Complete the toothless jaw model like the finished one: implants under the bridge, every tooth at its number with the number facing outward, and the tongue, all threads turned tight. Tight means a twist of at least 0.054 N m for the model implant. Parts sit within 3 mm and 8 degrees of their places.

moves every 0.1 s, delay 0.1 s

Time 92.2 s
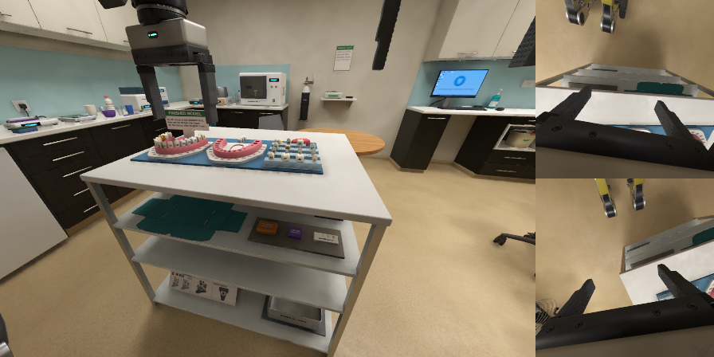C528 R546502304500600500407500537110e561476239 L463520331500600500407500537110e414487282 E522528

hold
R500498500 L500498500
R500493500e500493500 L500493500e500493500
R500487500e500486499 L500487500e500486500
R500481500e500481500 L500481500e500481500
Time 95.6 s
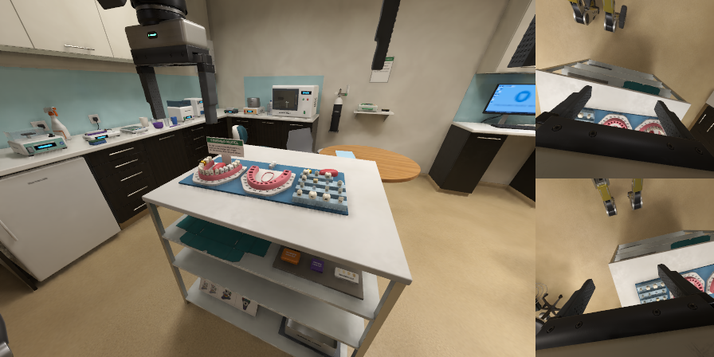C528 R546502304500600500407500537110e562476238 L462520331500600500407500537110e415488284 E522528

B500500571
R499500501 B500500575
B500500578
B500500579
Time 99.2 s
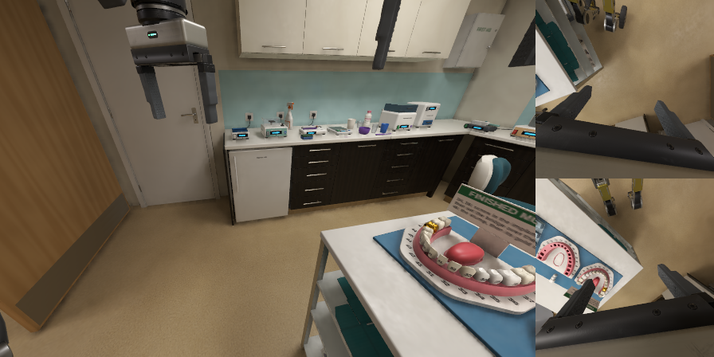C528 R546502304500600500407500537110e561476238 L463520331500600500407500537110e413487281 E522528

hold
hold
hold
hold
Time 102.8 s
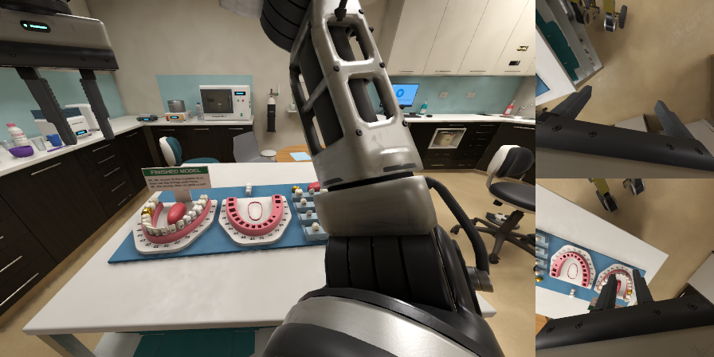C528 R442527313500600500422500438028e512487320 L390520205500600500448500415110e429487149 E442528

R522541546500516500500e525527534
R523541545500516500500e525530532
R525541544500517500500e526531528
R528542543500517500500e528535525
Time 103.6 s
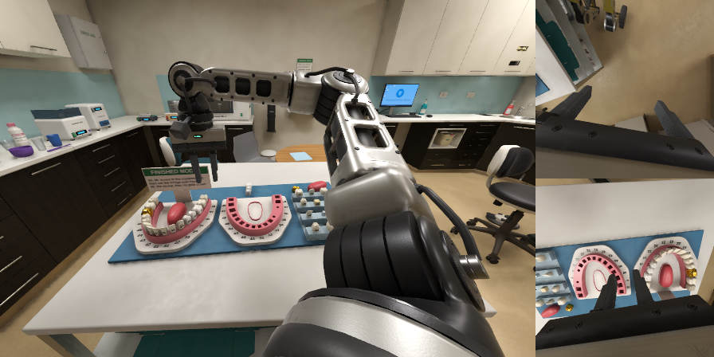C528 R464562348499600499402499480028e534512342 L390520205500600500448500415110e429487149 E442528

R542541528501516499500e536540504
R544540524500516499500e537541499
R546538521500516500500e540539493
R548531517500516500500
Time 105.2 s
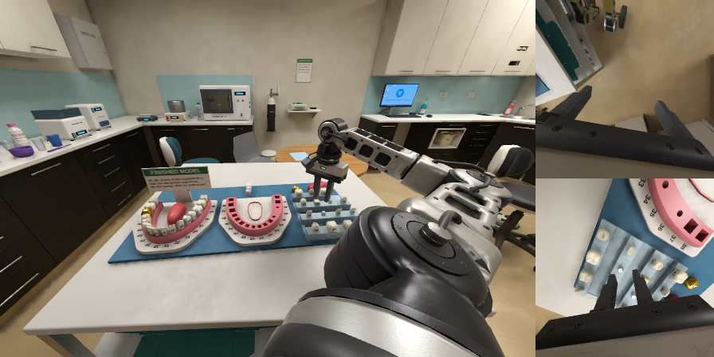C528 R545589370500600500427500568028e588551316 L390520205500600500448500415110e429487149 E442528

R505517501500502500500
R501517500
R499512500
hold
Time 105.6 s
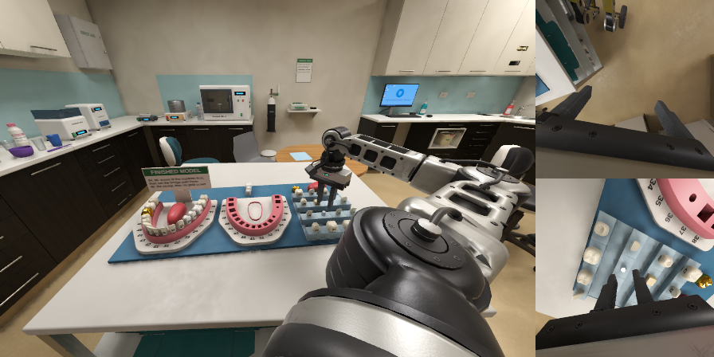C528 R547595370500600500429500570028e591548313 L390520205500600500448500415110e429487149 E442528

R500502500
hold
R500500500
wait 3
R501503499
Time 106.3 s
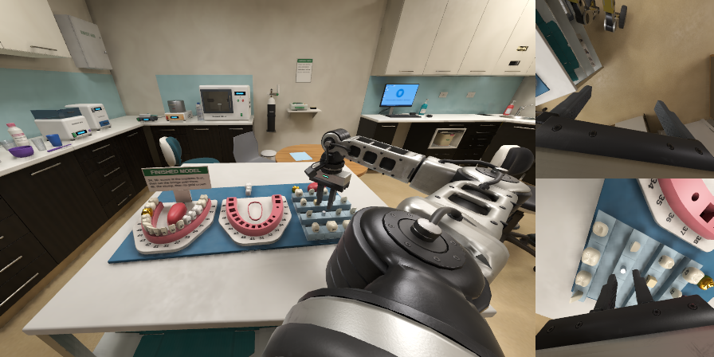C528 R547596370500600500429500570028e591548313 L390520205500600500448500415110e429487149 E442528

R503508498
R502516499
R501521500
R500518500
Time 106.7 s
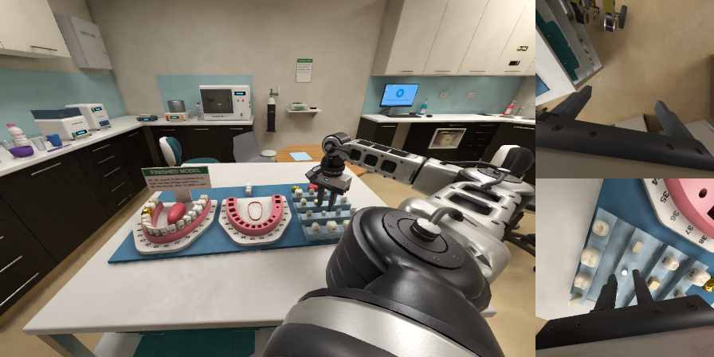C528 R548601369500600500429500570028e591548312 L390520205500600500448500415110e429487149 E442528

R500511500e500505499
Re500505499
R500501500
hold
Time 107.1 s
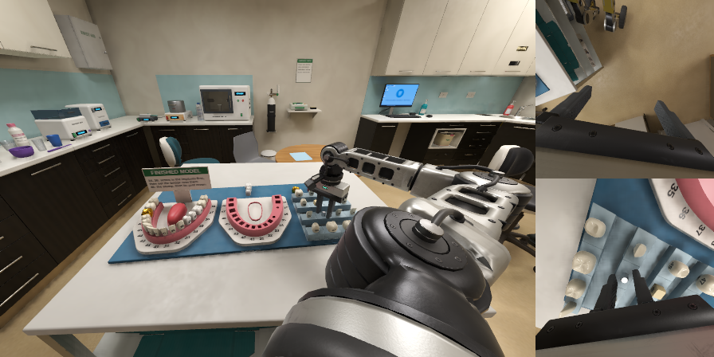C528 R548605369500600500429500570028e591550312 L390520205500600500448500415110e429488149 E442528

R500500500500500500472
hold
hold
hold
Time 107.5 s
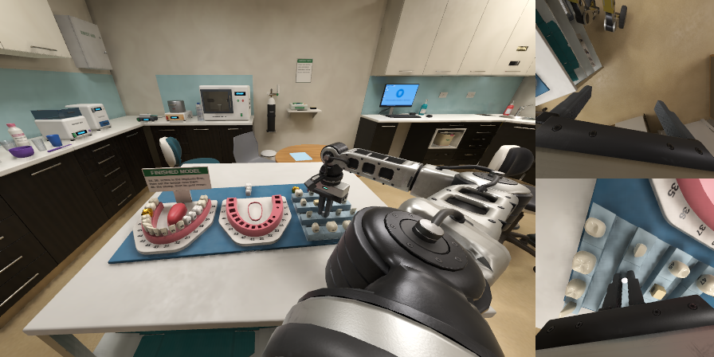C528 R548605369500600500429500570011e591550312 L390521205500600500448500415110e429488149 E442528

hold
hold
R500492500
R500483500
R499471500500499500500
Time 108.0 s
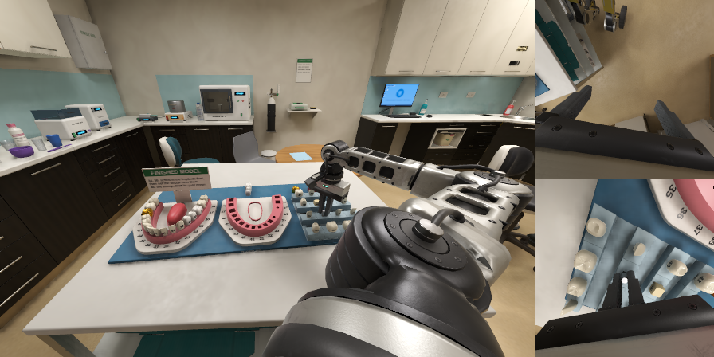C528 R548603369500600500429500570011e591550312 L390520205500600500448500415110e429488149 E442528

R497464499500496500500
R488472498500488500500e496499507
R478486497500477499500e492500513
R466496496500465499500e489498517
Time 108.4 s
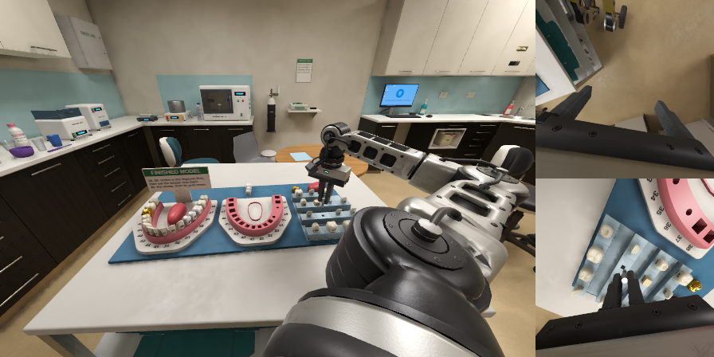C528 R542590369500600500417500556011e589548315 L390520205500600500448500415110e429487149 E442528

R457500493500456500500e485495521
R453500492500452501500e482494523
R452500493500451500500e478497525
R453500493500451500500
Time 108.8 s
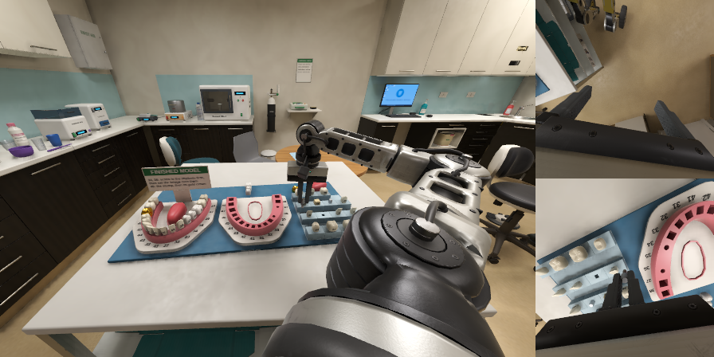C528 R526589366500600500400500498011e584546322 L390520205500600500448500415110e429487149 E442528

R455500493500453500500
R463500494499461500500
R472501496500471501500
R484505498500484501500
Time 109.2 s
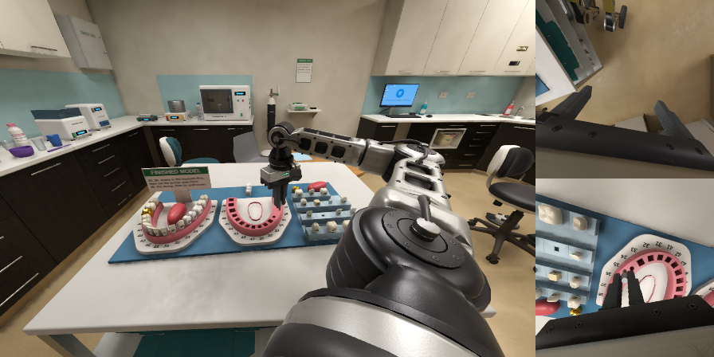C528 R508590363501600500421500439011e574544333 L390520205500600500448500415110e429487149 E442528

R494509499500494500500
R499510500
R501509500
R501505500
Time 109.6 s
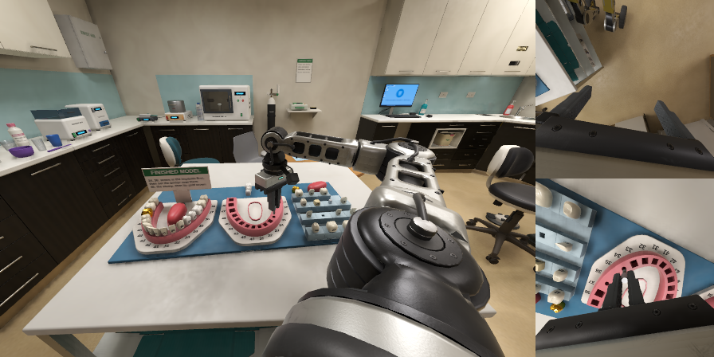C528 R505594362500600500428500431011e571543334 L390520205500600500448500415110e429488149 E442528

hold
hold
R500502502
R500505503500499500500
R500510502
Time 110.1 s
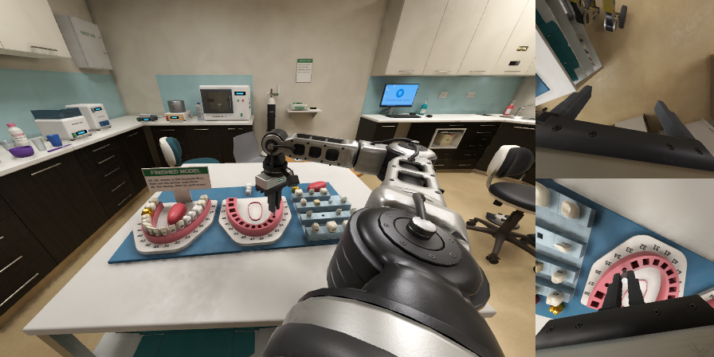C528 R505595363500600500428500431011e571543334 L390520205500600500448500415110e429488149 E442528

R500514500
R500512500
R500507500
R500503500
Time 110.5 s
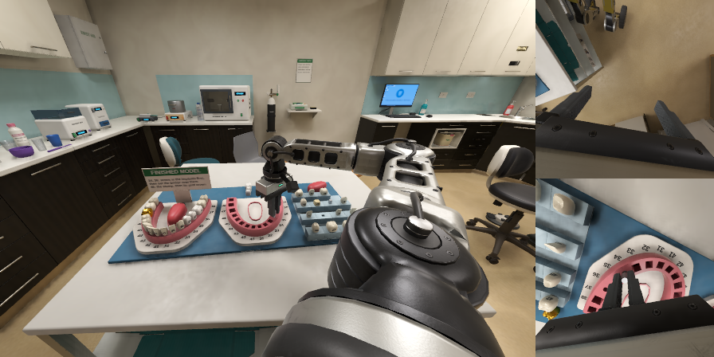C528 R505600363500600500428500430011e571543334 L390520205500600500448500415110e429488149 E442528

hold
hold
R500501500500524500500
R500501500500549500500
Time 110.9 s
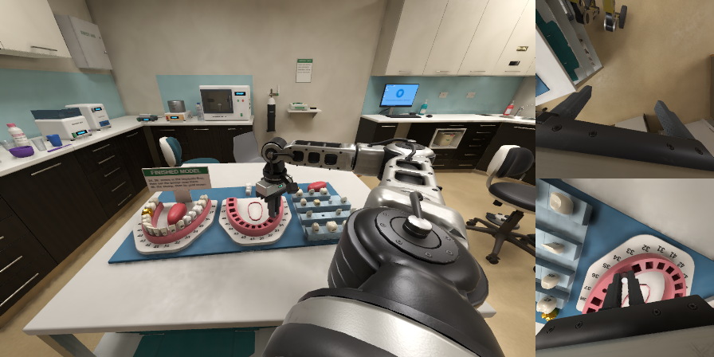C528 R505600363500600500425500434011e571543335 L390520205500600500448500415110e429488149 E442528

R500501500500558500500
R500501500500558500500e500502499
R500501500500558500500
R500501500500558500500
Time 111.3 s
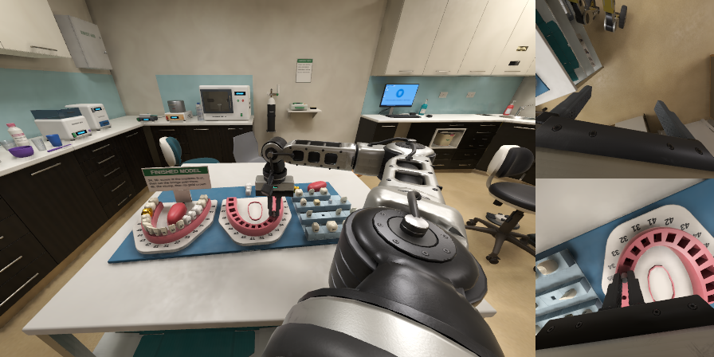C528 R505600363500600500401500513011e571543335 L390520205500600500448500415110e429487149 E442528

R500501500500559500500
R500501500500559500500
R500501500500558500500
R500501501500558500500e500503500 Le500499500
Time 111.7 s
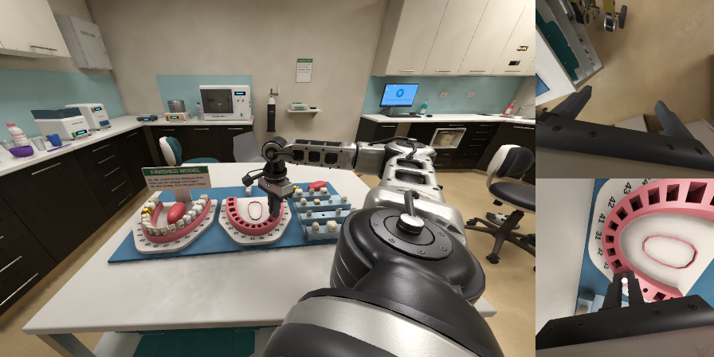C528 R505600363500600500447500585011e571543334 L390520205500600500448500415110e429487149 E442528

R500501501500558500500
R500501501500559500500
R500501501500559500500
R500501501500558500500
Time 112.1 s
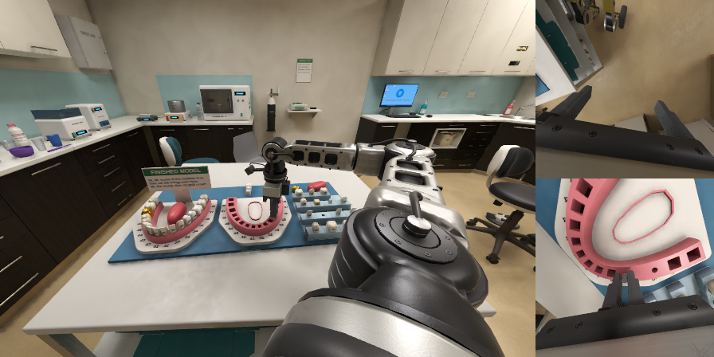C528 R505600363500600500542500591011e571543334 L390520205500600500448500415110e429487149 E442528

R500501501500558500500
R500501501500559500500
R500501501500559500500e500503500 Le500499500
R500501501500558500500
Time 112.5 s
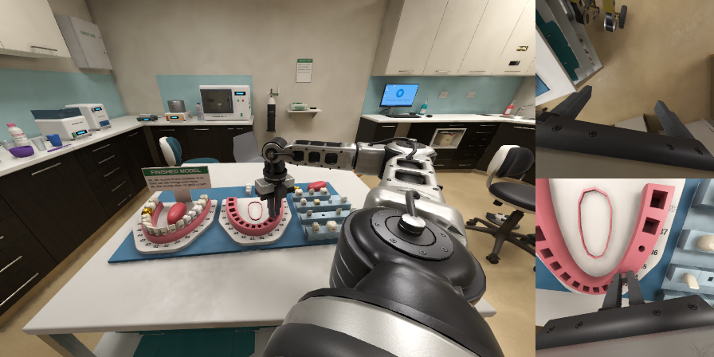C528 R505600363500600500597500525011e571543334 L390520205500600500448500415110e430487149 E442528

R500501501500558500500
R500501501500558500500
R500501501500559500500
R500501501500559500500
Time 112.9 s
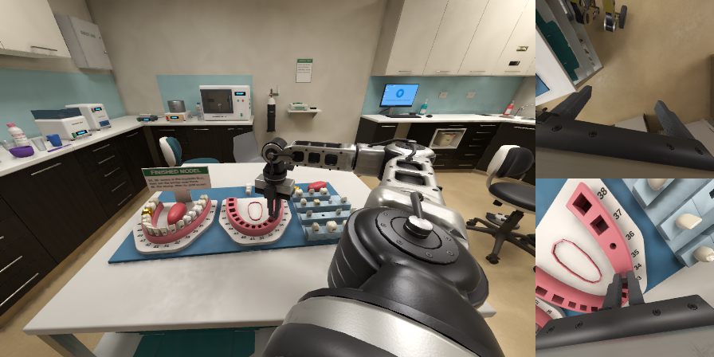C528 R505600363500600500587500452011e571543334 L390520205500600500448500415110e430487149 E442528

R500501501500558500500
R500501501500554500500
R500500501500534500500e500502499
R500500501500512500500
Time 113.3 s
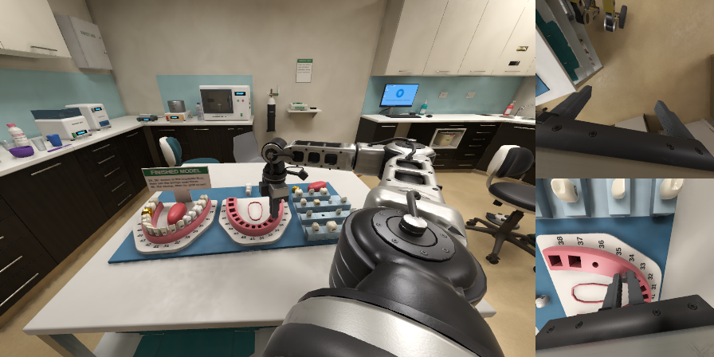C528 R505600363500600500523500403011e571543335 L390520205500600500448500415110e430487149 E442528

R500500501500502500500
hold
R500500501500500500510
R500500501500500500509
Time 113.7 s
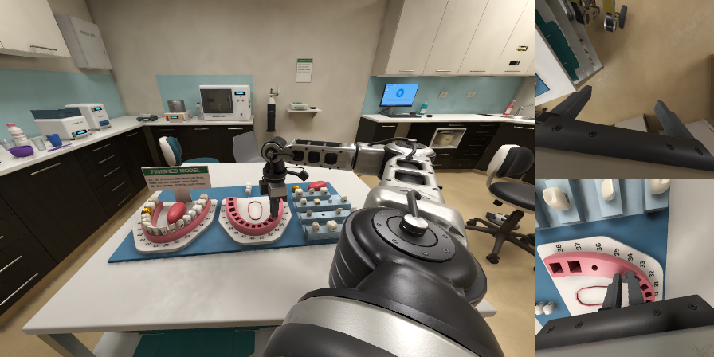C528 R505600363500600500520500402014e571543335 L390520205500600500448500415110e430487149 E442528

R500500500500495500500
R500500500500474500500
R500500500500452500500
R500500500500443500500
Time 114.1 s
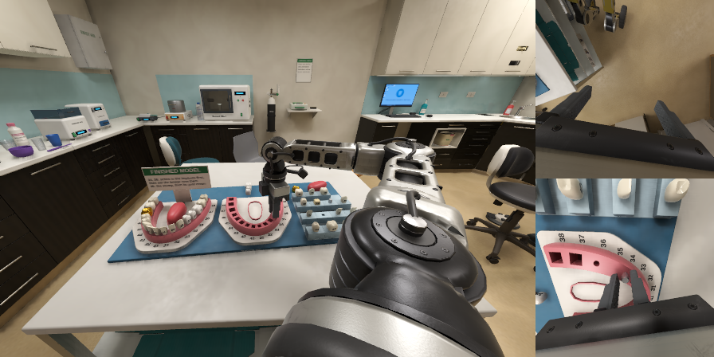C528 R505600363500600500555500416020e571543334 L390520205500600500448500415110e430487149 E442528

R500500500500441500500
R500500500500440500500e500503500 Le500499500
R500500500500440500500
R500500500500440500500
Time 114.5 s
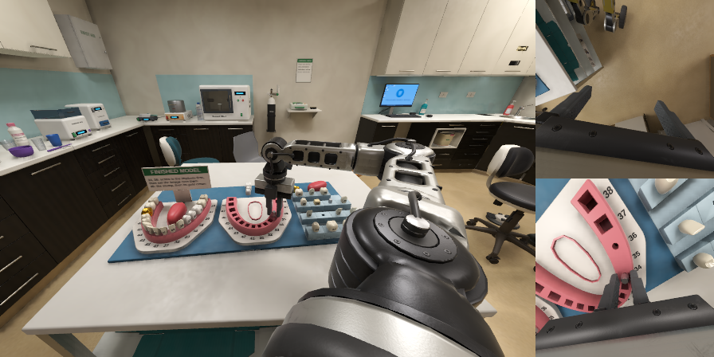C528 R505600363500600500598500479020e571543334 L390520205500600500448500415110e430487149 E442528

R501501499500441500500
R500500500500441500500
R500500500500440500500
R500500500500440500500
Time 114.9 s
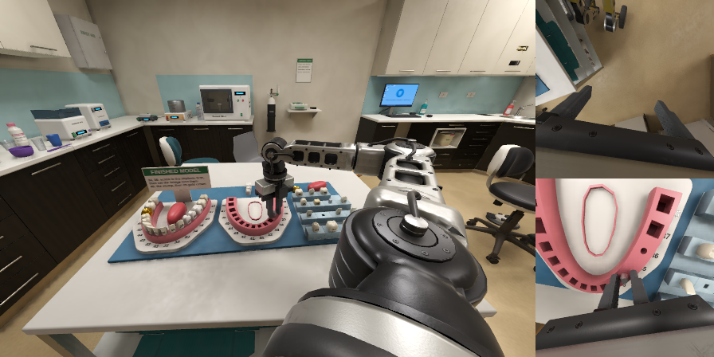C528 R505600363500600500578500563020e571543334 L390520205500600500448500415110e430487149 E442528

R500500500500440500500
R500500500500440500500e500503500 Le500499500
R500500500500441500500
R500500500500441500500
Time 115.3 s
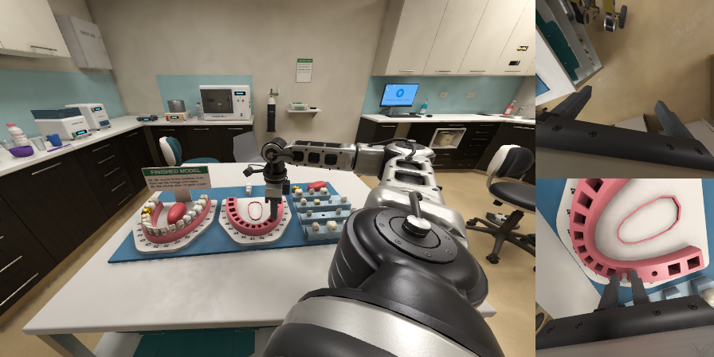C528 R505600363500600500488500599020e571544334 L390520205500600500448500415110e430487149 E442528

R500500500500440500500
R500500500499440500500
R500500500500441500500
R500500500500441500500
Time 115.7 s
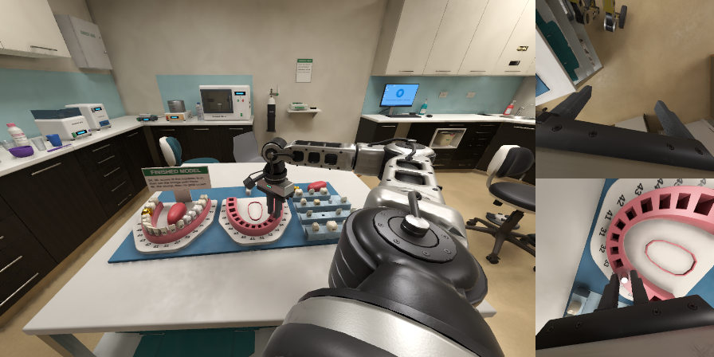C528 R505601363500600500421500561020e571543334 L390520205500600500448500415110e430487149 E442528

R500500500500440500500e500502500
R500500500500440500500
R500500500500444500488
R500500500500465500500
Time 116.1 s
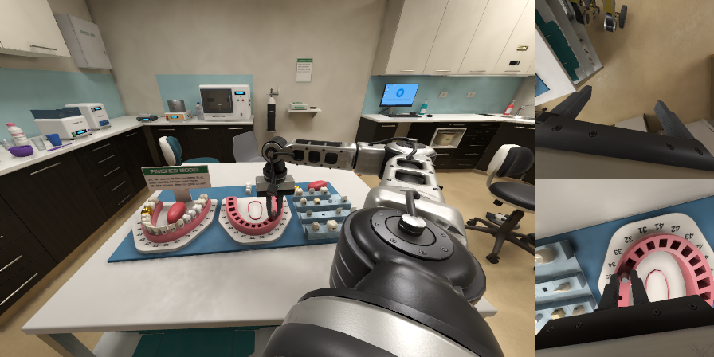C528 R505600363500600500405500468012e571543334 L390519205500600500448500415110e430487149 E442528

hold
hold
R500500500500504500500
R500500500500525500500
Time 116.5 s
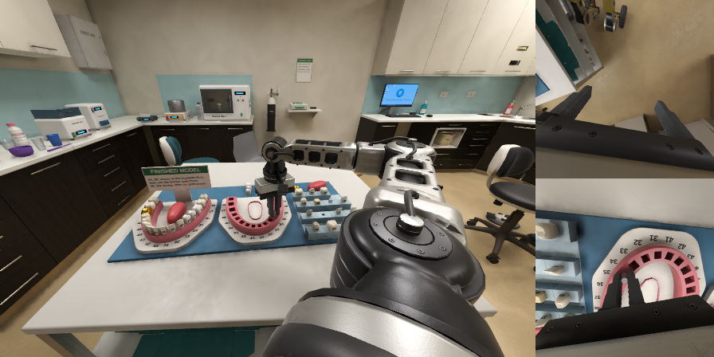C528 R505600363500600500408500460012e571542334 L390519205500600500448500415110e430487149 E442528

R500500500500547500500
R500500500500557500500
R500500500500559500500
R500500500500560500500e500503500 Le500499500
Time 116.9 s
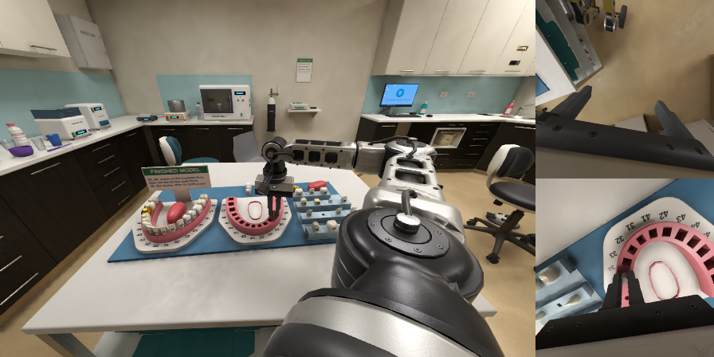C528 R505600363500600500403500526012e571542334 L390519205500600500448500415110e430487149 E442528

R500500500500560500500
R500500500500560500500
R500500500500560500500
R500500500500560500500
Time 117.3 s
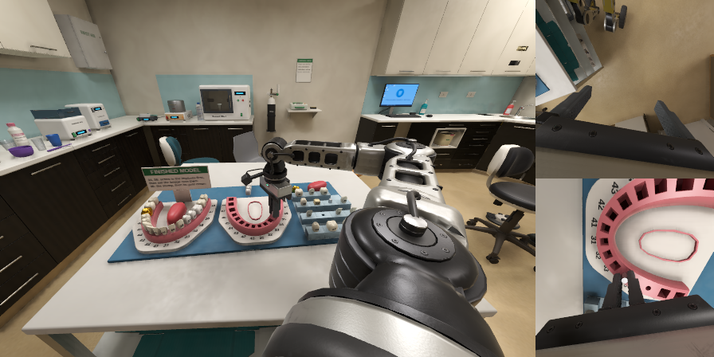C528 R505600363500600500460500592012e571543334 L390520205500600500448500415110e430487149 E442528

R500500501500559500500
R499500501500559500500
R499500501500560500500e500503500 Le500499500
R500500501500560500500
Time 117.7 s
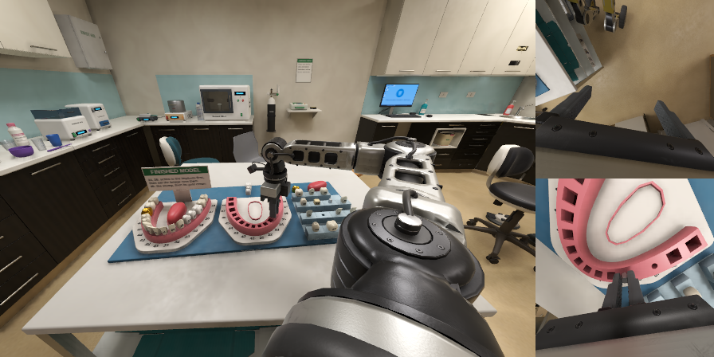C528 R505600363500600500547500588012e571542335 L390520205500600500448500415110e430487149 E442528

R500500501500560500500
R500500501500560500500
R500500501500560500500
R500500501501560500500
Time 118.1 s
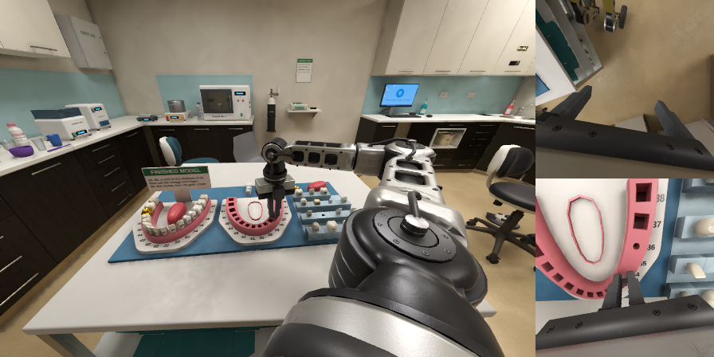C528 R505601363500600500598500518012e571543334 L390520205500600500448500415110e430487149 E442528

R500500501501560500500
R500500501500559500500e500503500 Le500499500
R500500501500559500500
R500500501500560500500
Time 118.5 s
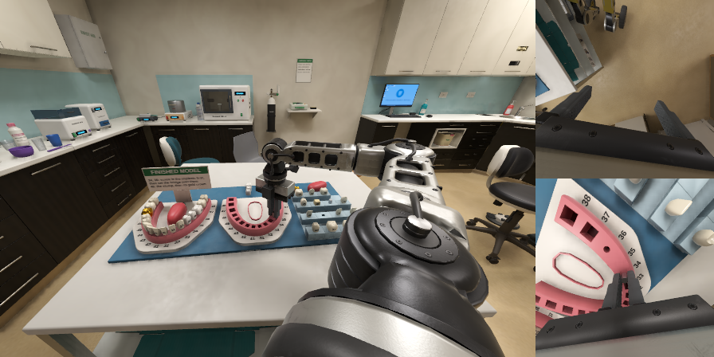C528 R505601363500600500576500435012e571543334 L390520205500600500448500415110e430487149 E442528

R500500501500556500500
R501500501500535500500
hold
R501499501500502500500
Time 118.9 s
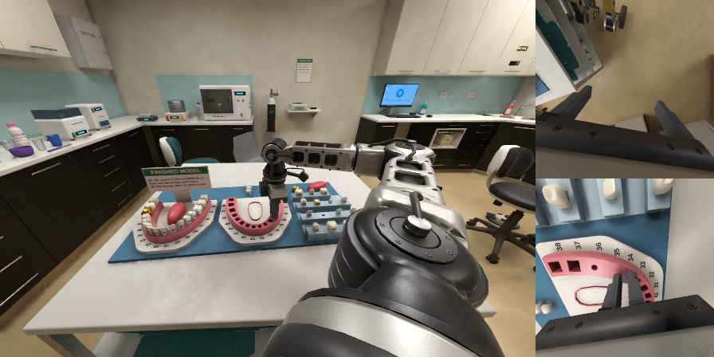C528 R505601363500600500521500402012e571543334 L390520205500600500448500415110e430487149 E442528

hold
R501499501500500500510
R501499501500500500508
R500500500
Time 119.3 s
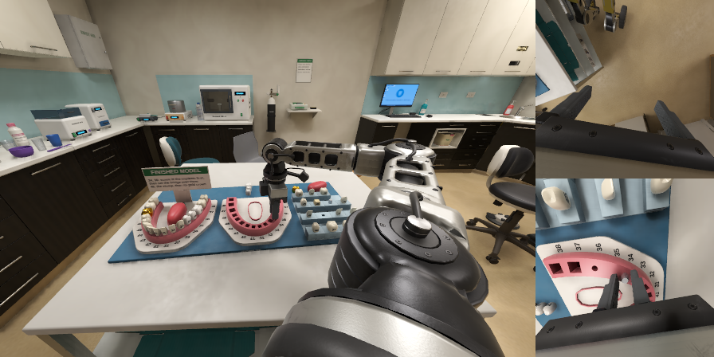C528 R505601363500600500520500402021e571543334 L390520205500600500448500415110e430487149 E442528

hold
R500500500500495499500
R500500500500475500500
R500500500500453500500
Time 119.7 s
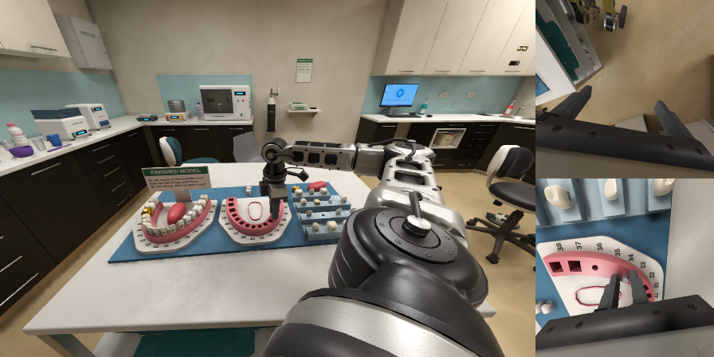C528 R505601363500600500536500407020e571543334 L390520205500600500448500415110e430487149 E442528

R500500500500442500500
R500500500500440500500e500502500
R500500500500440500500
R500500500500441500500
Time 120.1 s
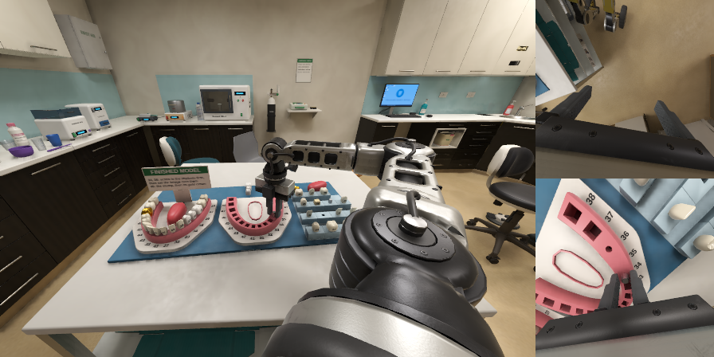C528 R505600363500600500591500458020e571543334 L390520205500600500448500415110e430487149 E442528

R500500500500441500500
R500500500500440500500
R500500500500440500500
R500500500500440501500
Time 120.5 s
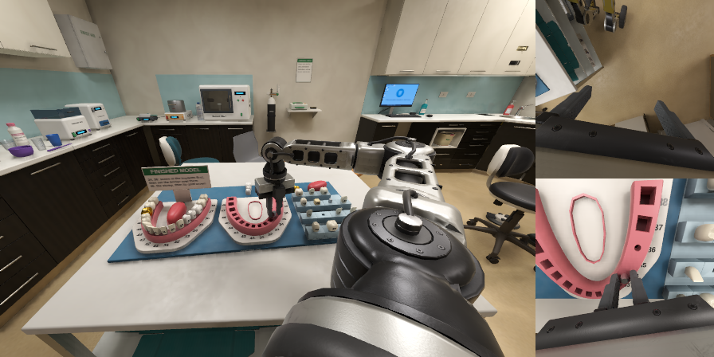C528 R505600363500600500590500545020e571542335 L390519205500600500448500415110e430487150 E442528

R500500500500440501500e501503499 Le500499500
R500500499500441500500
R500500500500441500500
R500501500500440500500
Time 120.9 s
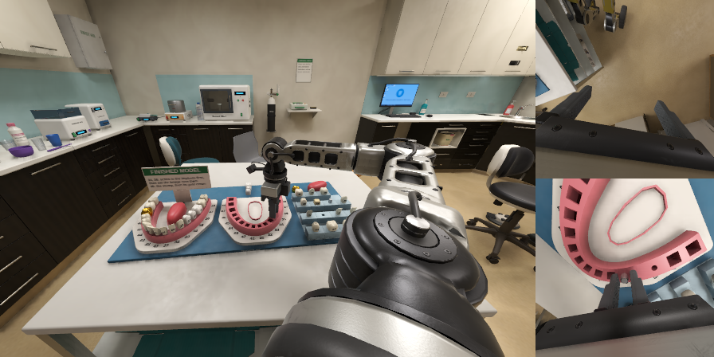C528 R505600363500600500510500599020e571543334 L390520205500600500448500415110e430487149 E442528

R500500500500440500500
R500500500500440500500
R500500500500440500500
R500500500500441500500e500503500 Le500499500
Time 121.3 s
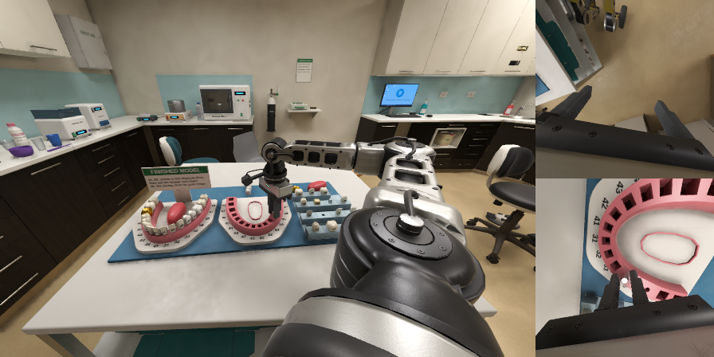C528 R505600363500600500428500570020e571542334 L390520205500600500448500415110e430487149 E442528

R500500500500441500500
R500499500500440500500
R501500500500440500500
R500500500500445500489
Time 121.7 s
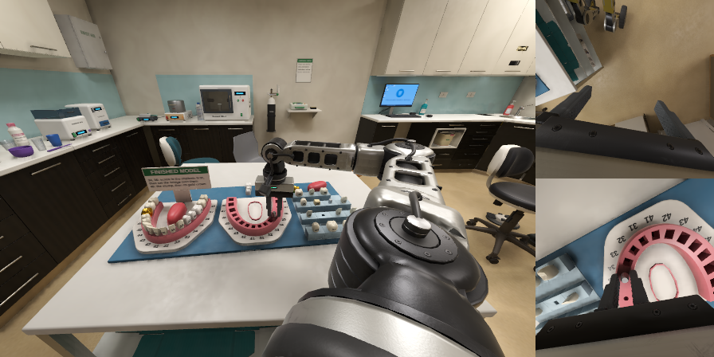C528 R505601363500600500400500498020e571543334 L390520205500600500448500415110e430487149 E442528

R500500500500466500500
R500500500500487500500
hold
R500500500500504500500
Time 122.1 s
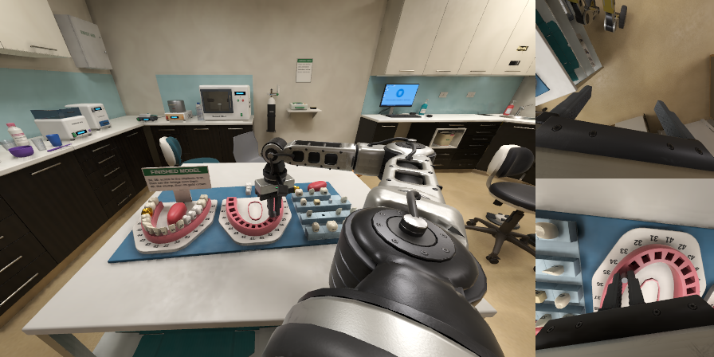C528 R505601363500600500410500457012e571543334 L390520205500600500448500415110e430487149 E442528

R500500500500525500500
R500500500500548500500
R500500500500558500500
R500500500500559500500e500503500 Le500499500
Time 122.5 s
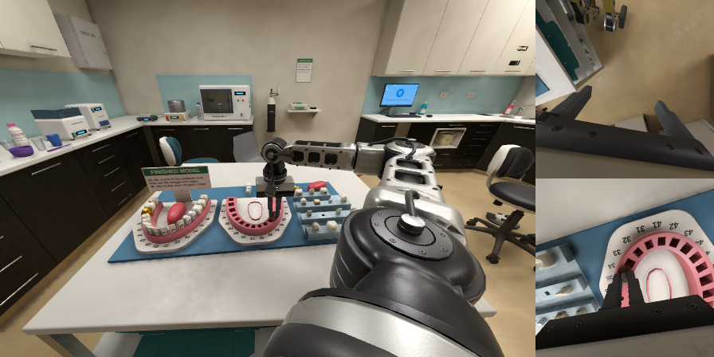C528 R505601363500600500401500515012e571543334 L390520205500600500448500415110e430487149 E442528

R500500500500560500500
R500500500500560500500
R500500500500559500500
R500500500500559500500
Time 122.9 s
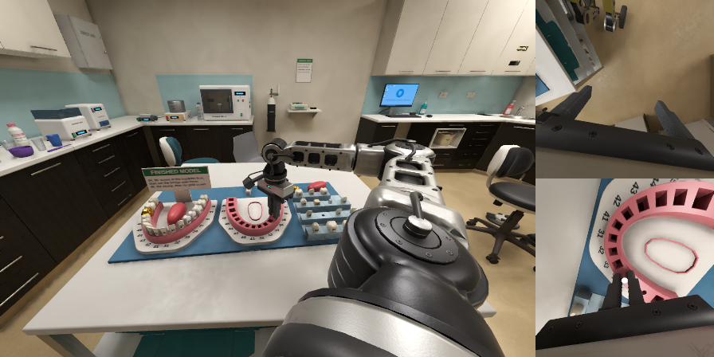C528 R505601363500600500441500581012e571543334 L390520205500600500448500415110e430487149 E442528

R500500501500560500500
R500500501500560500500
R500500501500560500500e500502500
R500500501500560500500
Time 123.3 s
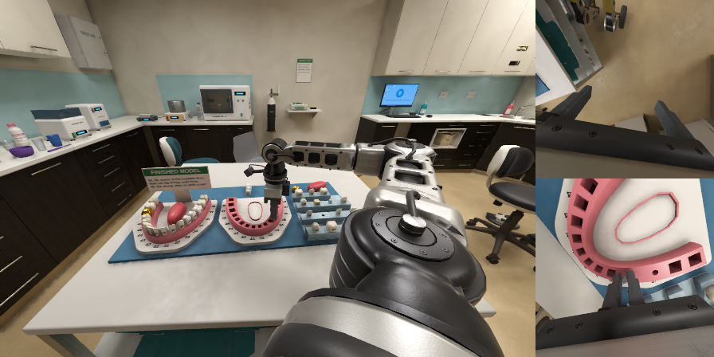C528 R505601363500600500526500597012e571543334 L390520205500600500448500415110e430487149 E442528

R500500501500560500500
R500500501500560500500
R500500501500560500500
R500500501500560500500
